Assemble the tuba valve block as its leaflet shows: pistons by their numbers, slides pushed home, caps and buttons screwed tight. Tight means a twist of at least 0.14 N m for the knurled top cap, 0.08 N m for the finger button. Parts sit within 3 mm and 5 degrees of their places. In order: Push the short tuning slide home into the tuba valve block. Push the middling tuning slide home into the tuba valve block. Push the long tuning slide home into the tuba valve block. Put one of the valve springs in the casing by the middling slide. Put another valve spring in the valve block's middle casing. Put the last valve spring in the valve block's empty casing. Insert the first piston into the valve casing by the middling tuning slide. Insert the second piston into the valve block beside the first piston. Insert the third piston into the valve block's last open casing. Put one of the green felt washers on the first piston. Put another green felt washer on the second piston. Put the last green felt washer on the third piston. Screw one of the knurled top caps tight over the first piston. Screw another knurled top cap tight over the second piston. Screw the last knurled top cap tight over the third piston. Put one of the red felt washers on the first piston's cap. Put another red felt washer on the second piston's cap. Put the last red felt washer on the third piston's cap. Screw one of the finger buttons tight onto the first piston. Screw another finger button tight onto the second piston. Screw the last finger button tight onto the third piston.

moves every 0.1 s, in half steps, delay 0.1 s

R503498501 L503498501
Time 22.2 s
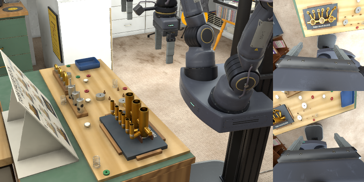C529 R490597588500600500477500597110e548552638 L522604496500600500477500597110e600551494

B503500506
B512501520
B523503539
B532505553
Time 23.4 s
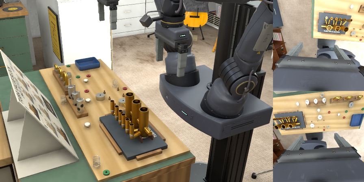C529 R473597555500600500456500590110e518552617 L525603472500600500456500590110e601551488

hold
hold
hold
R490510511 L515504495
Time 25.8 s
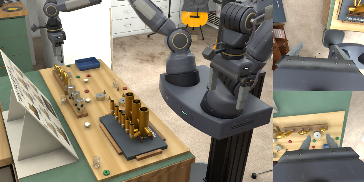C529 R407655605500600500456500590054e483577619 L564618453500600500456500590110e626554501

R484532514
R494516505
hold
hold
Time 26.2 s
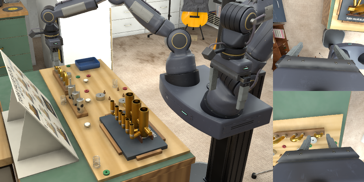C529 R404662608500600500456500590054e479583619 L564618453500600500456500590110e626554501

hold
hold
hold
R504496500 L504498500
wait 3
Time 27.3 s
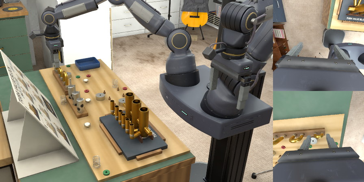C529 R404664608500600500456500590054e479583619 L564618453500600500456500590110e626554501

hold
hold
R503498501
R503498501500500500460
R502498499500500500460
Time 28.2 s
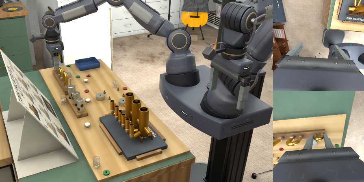C529 R404667608500600500456500590037e478584619 L564618453500600500456500590110e626554501

hold
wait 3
R502482499
R504464498
R506444493
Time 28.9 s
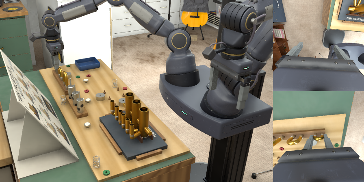C529 R404665608500600500456500590037e478584619 L564618453500600500456500590110e626554501

R512430488
R520412476
R526406464
R535424451
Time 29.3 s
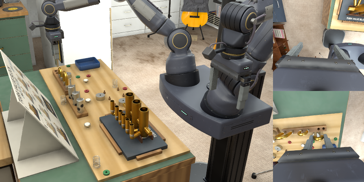C529 R407650604500600500456500590037e482578618 L564618453500600500456500590110e626554501

R545446438
R554468425
R561480416e533468490
R568488408
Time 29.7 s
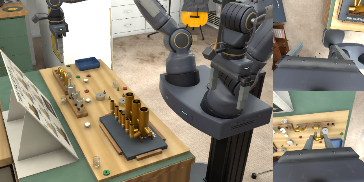C529 R416640590500600500456500590037e489570615 L564618453500600500456500590110e626554501

R567494411
R567496409
R568496406
R567496409
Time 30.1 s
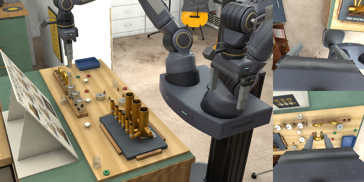C529 R430639571500600500456500590037e495564611 L564618453500600500456500590110e626554501

R568496406
R567498409
R567498409
R565498410
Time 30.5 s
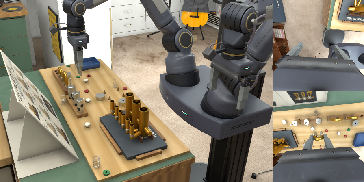C529 R444638551500600500456500590037e499561605 L565618453500600500456500590110e626554501

R568496406
R568496406
R565496410
R568498408
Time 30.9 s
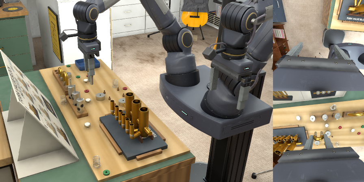C529 R458638532500600500456500590037e500561596 L565618453500600500456500590110e626554501

R567498409
R567498409
R567498411
R566496411
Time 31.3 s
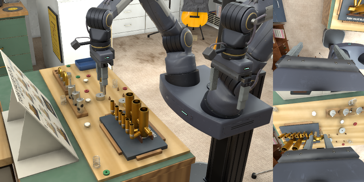C529 R472638512500600501456499590037e502562583 L565618453500600500456500590110e626554501

R565496410e512522433
R560502418
R552508431
R539510450
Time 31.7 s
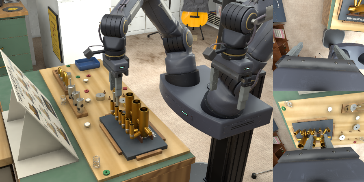C529 R485638494500600501456499590037e505566570 L565618453500600500456500590110e626554501

R524512470
R509508490 L502498504
R504504498
hold
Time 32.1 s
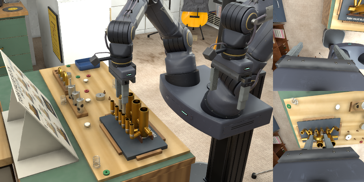C529 R489640487500600500456500590037e507569563 L565618453500600500456500590110e626554501

hold
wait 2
R500498504
R499498507
hold
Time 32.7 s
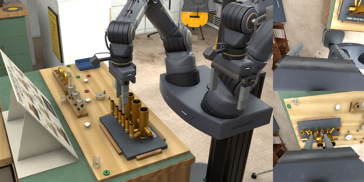C529 R489640488500600500456500590037e507569563 L565618453500600500456500590110e626554501

hold
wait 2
R501502502
R499506503
R500508504
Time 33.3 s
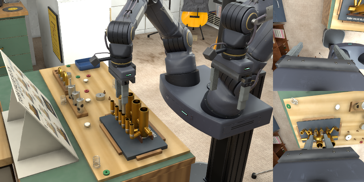C529 R489641488500600500456500590037e507569563 L565618453500600500456500590110e626554501

R502506504
R501504502
R501504502
R501506502
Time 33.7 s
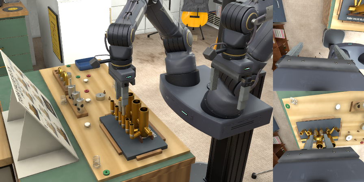C529 R488643488500600500456500590037e507569563 L565618453500600500456500590110e626554501

R502508504
R502506504
hold
hold
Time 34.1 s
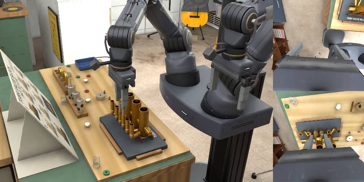C529 R488644488500600500456500590037e506570563 L565618453500600500456500590110e626554501

R501510502
R501522502
R502528504
R502524504
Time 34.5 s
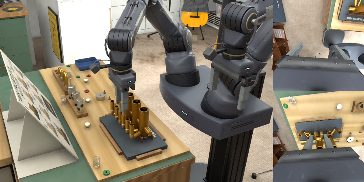C529 R488647488500600500456500590037e506570562 L565618453500600500456500590110e626554501

R502524504
R502522504
R502524504
R502530504
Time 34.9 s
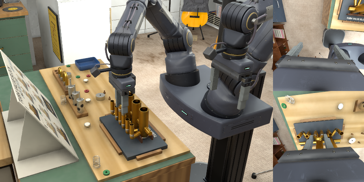C529 R488650488499600499456500590037e506571562 L565618453500600500456500590110e626554501

R502530504
R502528504
R502514504
R502502504
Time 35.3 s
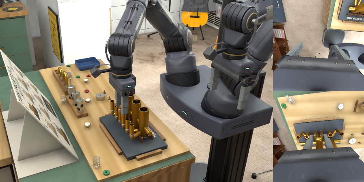C529 R488651488499600499456500590037e505571562 L565618453500600500456500590110e626554501

R502498504
R502494504
R502492504
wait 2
R502498504500500500500
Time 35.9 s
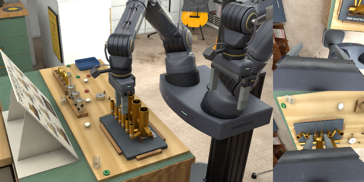C529 R488651488500600500456500590037e505571562 L565618453500600500456500590110e626554501

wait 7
R501498502500500500510
R501498502500500500509
hold
hold
hold
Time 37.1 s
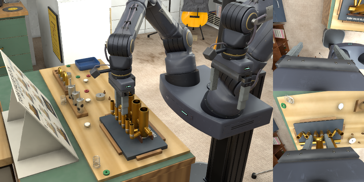C529 R488651488500600500456500590046e505571562 L565618453500600500456500590110e626554501

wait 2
R500486504
R501464506
R498448510
R490446517
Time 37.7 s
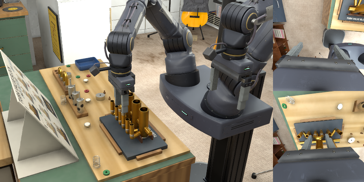C529 R488648488500600500456500590046e506570562 L565618453500600500456500590110e626554501

R475458537
R459474560500500500516
R447492576
R441500583
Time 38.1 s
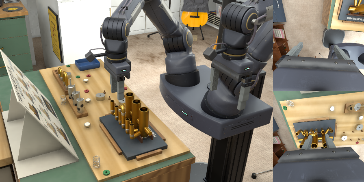C529 R483639495500600500456500590046e505566569 L565618453500600500456500590110e626554501

R437504590
R437506590
R436506592
R437506590
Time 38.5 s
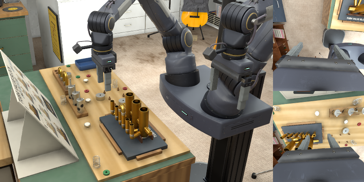C529 R470640513500600500456500590062e502563583 L565618453500600500456500590110e626554501

R436504588
R435504590
R439506589
R437506590
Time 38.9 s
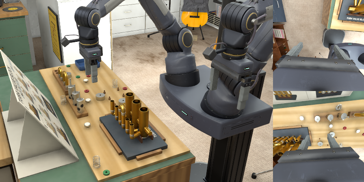C529 R456641531500600499456501590062e499562594 L565618453500600500456500590110e626554501

R435504590
R436504588
R435506590
R439506589
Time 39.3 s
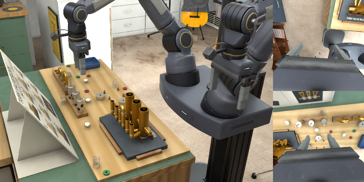C529 R443643550500600499456501590062e497562602 L565618453500600500456500590110e626554501

R437506590
R437506590
R438506587e476522528
R437506590
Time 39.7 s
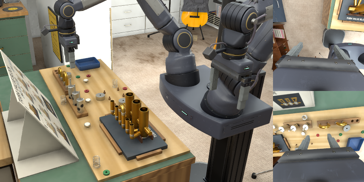C529 R429644568500600499456501590062e494565608 L565618453500600500456500590110e626554501

R444510580501500502500
R450518570
R464534551
R479552531
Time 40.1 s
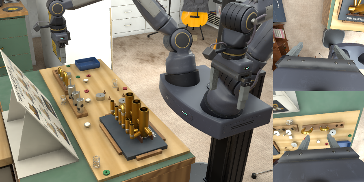C529 R417647585500600500456500590062e488570613 L565618453500600500456500590110e626554501

R491556515
R499546507
R501524502
hold
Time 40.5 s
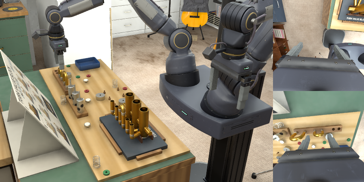C529 R414657589500600500456500590062e484574614 L565618453500600500456500590110e626554501

R502500499
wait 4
R502498499
hold
hold
R502502499
